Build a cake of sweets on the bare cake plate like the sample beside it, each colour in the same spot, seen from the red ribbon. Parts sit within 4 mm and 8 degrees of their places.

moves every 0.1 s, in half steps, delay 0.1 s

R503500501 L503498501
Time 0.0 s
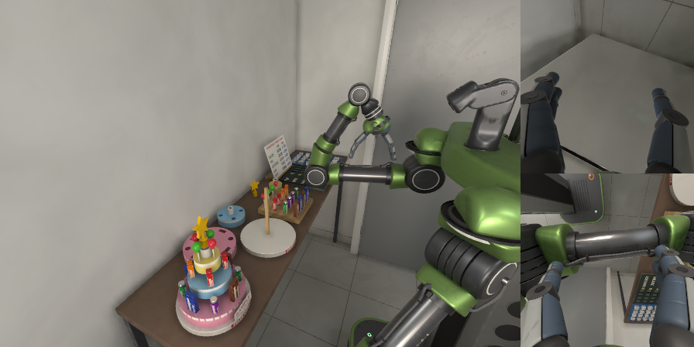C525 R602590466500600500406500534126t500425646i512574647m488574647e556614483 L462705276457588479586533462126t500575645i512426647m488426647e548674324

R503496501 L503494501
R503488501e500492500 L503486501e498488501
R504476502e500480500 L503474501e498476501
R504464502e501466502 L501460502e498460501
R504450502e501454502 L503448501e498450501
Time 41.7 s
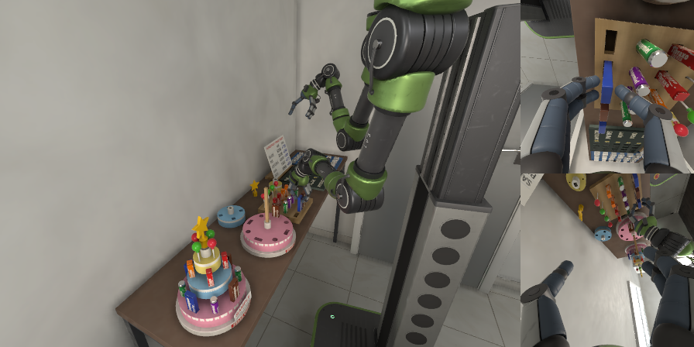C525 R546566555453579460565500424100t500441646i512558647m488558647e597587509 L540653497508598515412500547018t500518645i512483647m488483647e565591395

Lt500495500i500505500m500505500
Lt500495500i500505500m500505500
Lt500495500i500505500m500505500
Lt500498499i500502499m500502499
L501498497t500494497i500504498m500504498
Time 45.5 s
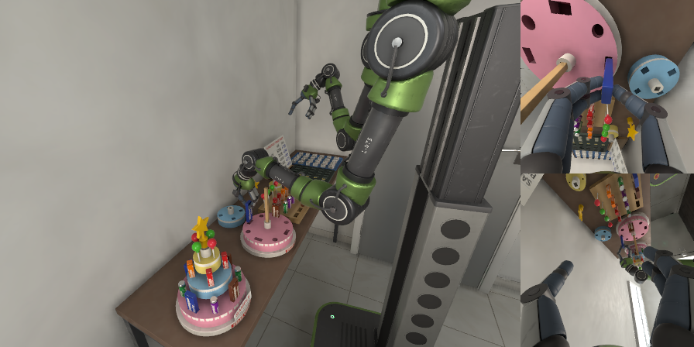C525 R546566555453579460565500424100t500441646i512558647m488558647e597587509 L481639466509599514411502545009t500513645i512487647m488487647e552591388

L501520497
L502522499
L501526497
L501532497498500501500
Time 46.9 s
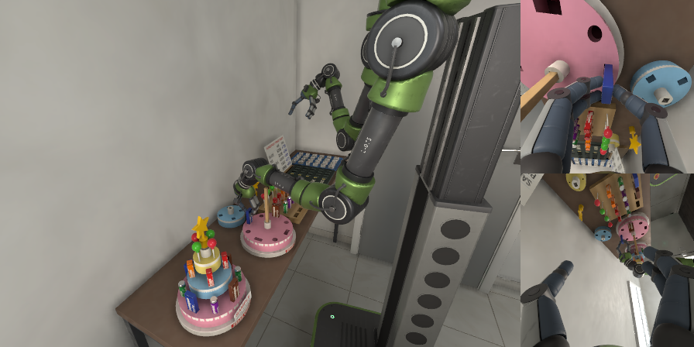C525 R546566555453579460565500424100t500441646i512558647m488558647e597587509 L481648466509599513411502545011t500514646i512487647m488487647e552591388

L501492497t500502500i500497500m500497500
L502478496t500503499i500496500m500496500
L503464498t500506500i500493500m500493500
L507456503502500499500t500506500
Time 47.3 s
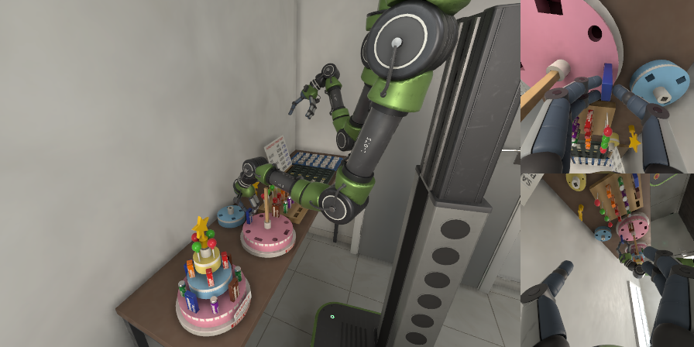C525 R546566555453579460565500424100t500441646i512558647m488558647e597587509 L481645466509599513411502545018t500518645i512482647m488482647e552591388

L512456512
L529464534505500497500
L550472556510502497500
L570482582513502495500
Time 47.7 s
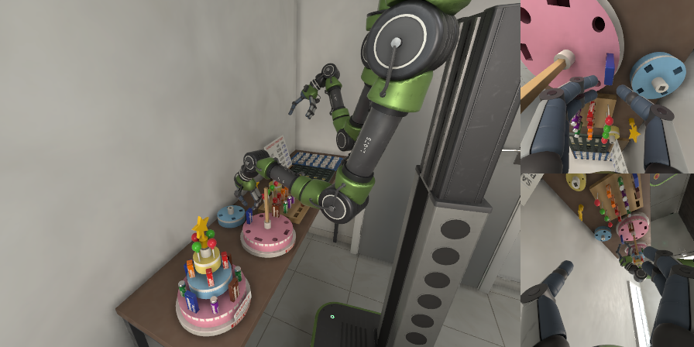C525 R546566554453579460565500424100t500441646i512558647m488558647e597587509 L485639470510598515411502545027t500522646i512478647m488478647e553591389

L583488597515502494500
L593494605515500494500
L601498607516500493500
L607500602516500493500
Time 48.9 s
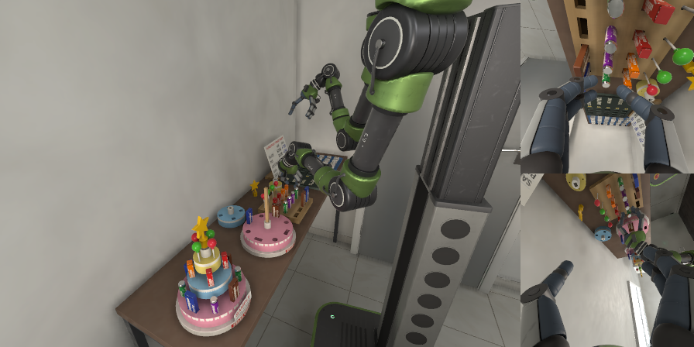C525 R546566555453579460565500424100t500441646i512558647m488558647e597587509 L537639512520590539412500547027t500522646i512478647m488478647e562590398

L604518538512502493500
L573522524509502495500
L543526514
L521520504
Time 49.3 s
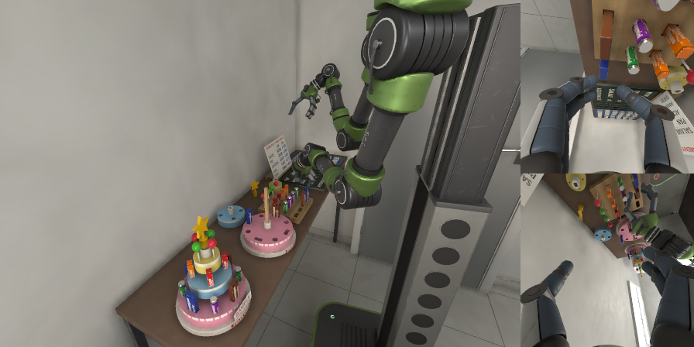C525 R546566555453579460565500424100t500441646i512558647m488558647e597587509 L550642517523587543412500547027t500522646i512478647m488478647e565590399

L509512499502500499500
hold
hold
hold
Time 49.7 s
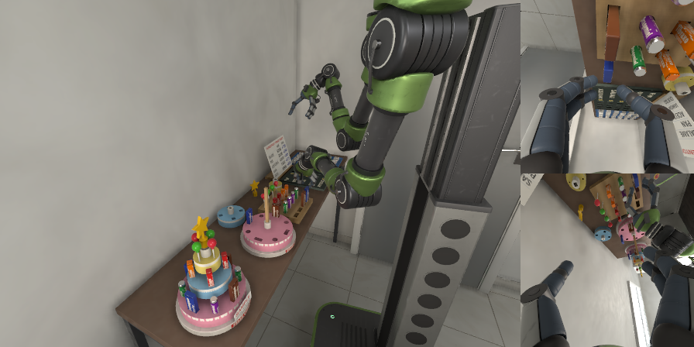C525 R546566554453579460565500424100t500441646i512558647m488558647e597587509 L551644518524587544412500547027t500522646i512478647m488478647e565590399

L501514497
L502528499
L500538500
L499538498
L501534497
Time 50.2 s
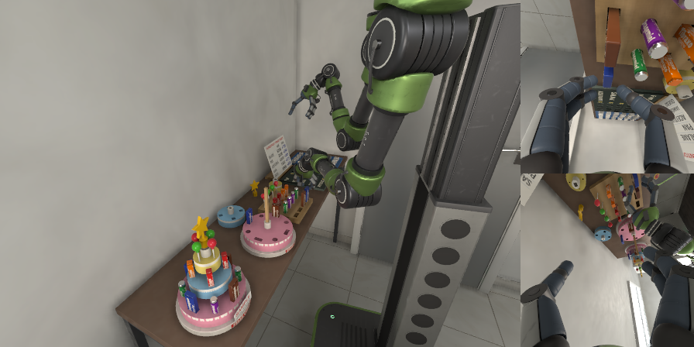C525 R546566555453579460565500424100t500441646i512558647m488558647e597587509 L551648518524587544412500547027t500522646i512478647m488478647e565589400

L501528497
L501518497
hold
hold
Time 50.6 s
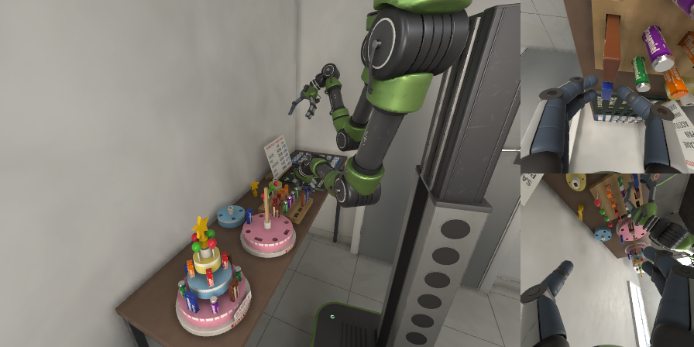C525 R546566555453579460565500424100t500441646i512558647m488558647e597587509 L551653518524587544412500547027t500522646i512478647m488478647e565589400

hold
hold
Lt500495500i500506500m500506500
hold
L503498498500498500500t500495500i500506500m500506500
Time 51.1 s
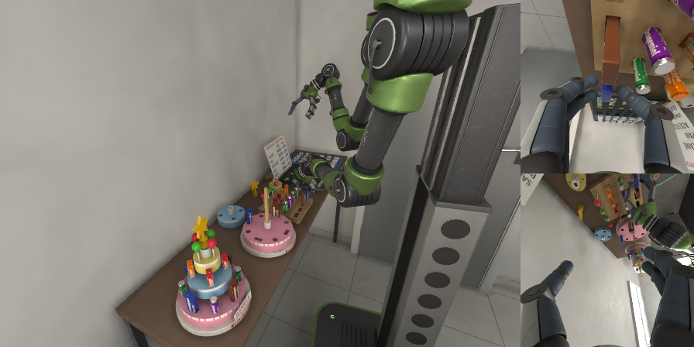C525 R546566555453579460565500424100t500441646i512558647m488558647e597587509 L551653518524587544412500547020t500519646i512482647m488482647e565589400

Lt500495500i500506500m500506500
Lt500495500i500506500m500506500
L501498497t500495500i500506500m500506500
Lt500499499i500502499m500502499
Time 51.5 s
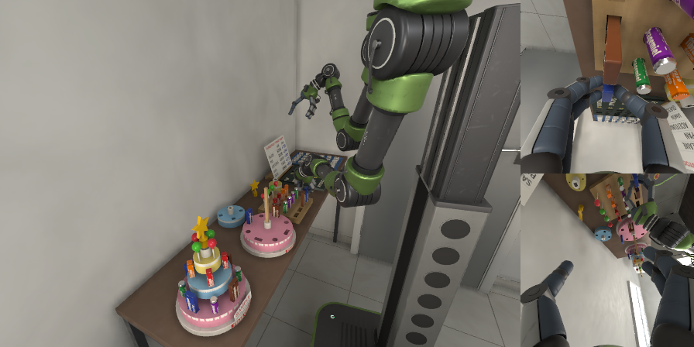C525 R546566555453579460565500424100t500441646i512558647m488558647e597587509 L551653518523587544411500547011t500515646i512487648m488487647e565589400

Lt500495498i500504498m500504498
Lt500491496i500506497m500506497
Lt500489496i500508497m500507497
L501490497t500490496m500507497
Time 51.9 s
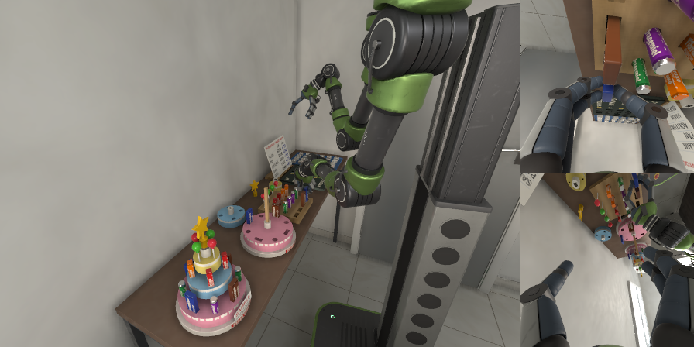C525 R546566555453579460565500424100t500441646i512558647m488558647e597587509 L551653518523587544411500546009t500514645i512487647m488488647e565589400

L501472497m500508497
L501454497
L497440499502498499500
L487424501503492498500
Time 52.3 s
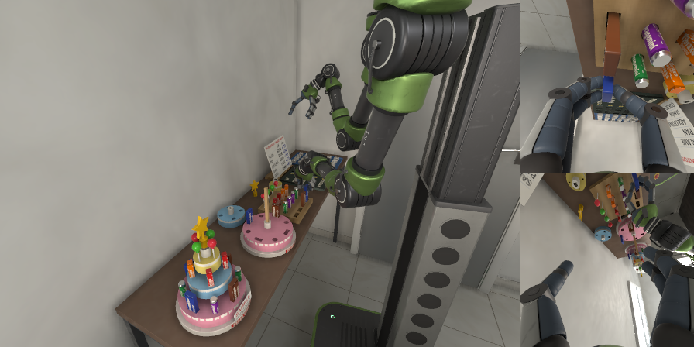C525 R546566555453579460565500424100t500441646i512558647m488558647e597587509 L551646518523586545411500546009t500514645i512487647m488488647e565589400

L472406503505480497500
L450398495506470494500
L430398476504460495500
L415410451501454497500
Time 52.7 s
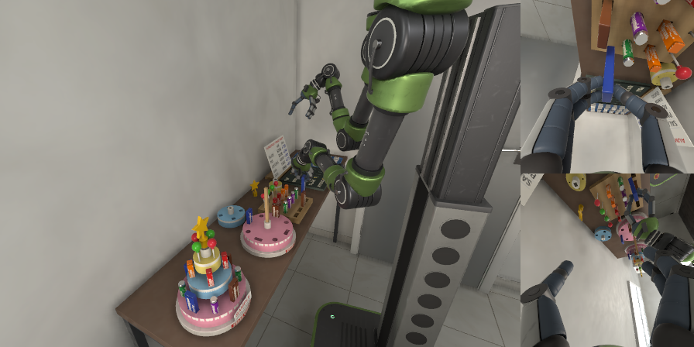C525 R546566555453579460565500424100t500441646i512558647m488558647e597587509 L544633518519585549406501534009t500514645i512487647m488488647e564590399

L405426426497450499500
L403440407495448499500
L401450396493448500500
L403456392493446500500
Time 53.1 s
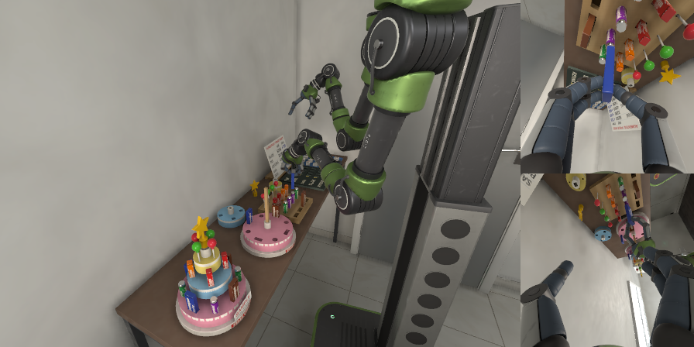C525 R546566554453579460565500424100t500441646i512558647m488558647e597587509 L529623505506586551400503508009t500514645i512487647m488488647e563591393

L405460391493446500500
L406462388495446499500
L408464387496446500500
L410466384497446499500
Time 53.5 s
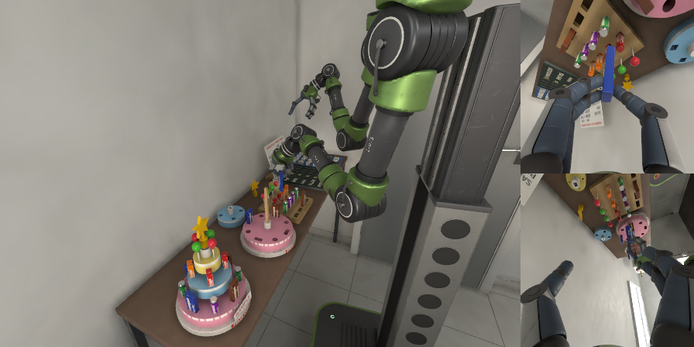C525 R546566555453579460565500424100t500441646i512558647m488558647e597587509 L514617489493587549402503479009t500514645i512487647m488488647e563592387

L411466385498446501500
L413466384498446501500
L415466385498446501500
L423470385499446503500
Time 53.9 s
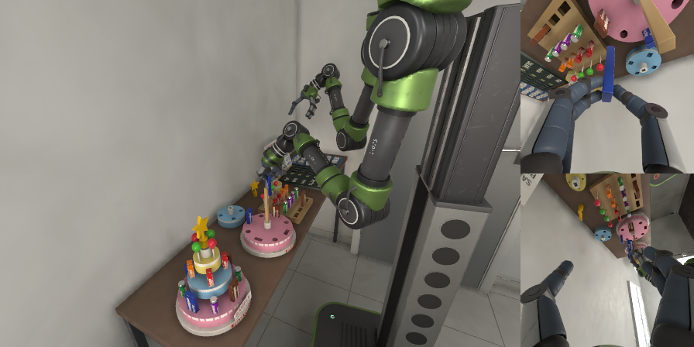C525 R546566554453579460565500424100t500441646i512558647m488558647e597587509 L500611471479587544412503452009t500514645i512487647m488488647e563593383

L430482386501446502500
L443502388501448502500
L459528392498448501500
L479560398498448501500
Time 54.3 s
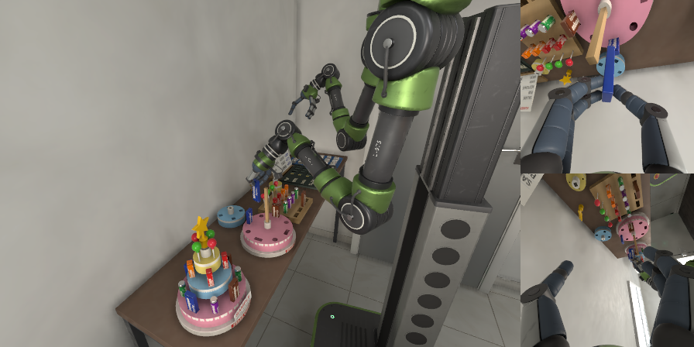C525 R546566555453579460565500424100t500441646i512558647m488558647e597587509 L489612452466587535432503427009t500514645i512487647m488488647e564593378

L499590408497448502500
L513610420498454504500
L520616432498460504500
L521606450498472504500
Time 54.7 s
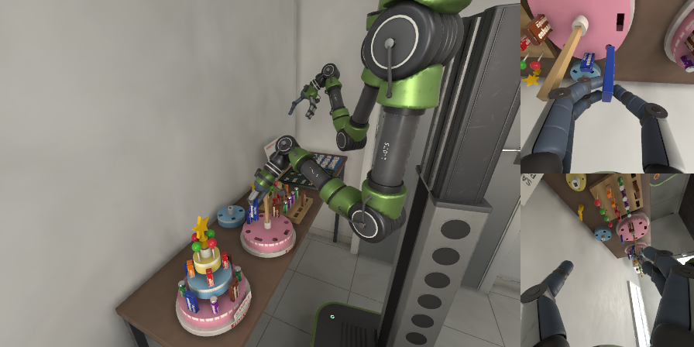C525 R546566554453579460565500424100t500441646i512558647m488558647e597587509 L490626441458587526449501414009t500514645i512487647m488488647e569594371

L516586467499482503500
L510560482
L505534492
hold
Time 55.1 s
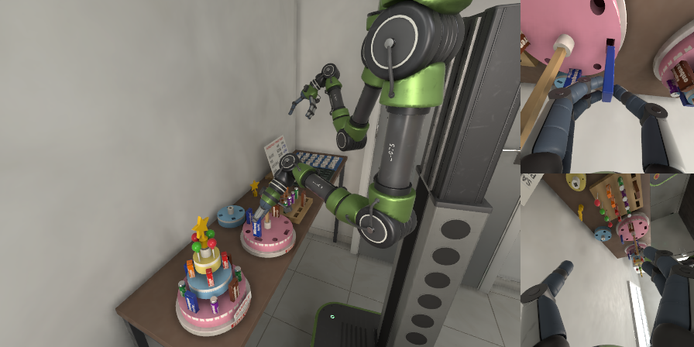C525 R546566555453579460565500424100t500441646i512558647m488558647e597587509 L491637437455586522456500410009t500514645i512487647m488488647e571594368

hold
hold
hold
L502502496502502499500
L501506497
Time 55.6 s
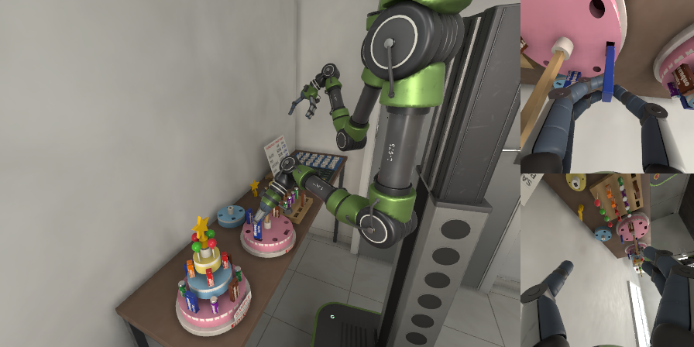C525 R546566555453579460565500424100t500441646i512558647m488558647e597587509 L491638437455587522456501410009t500514645i512487647m488488647e571594367

L501512497502502496500
L501516497
L501520497
L501522497500502500500
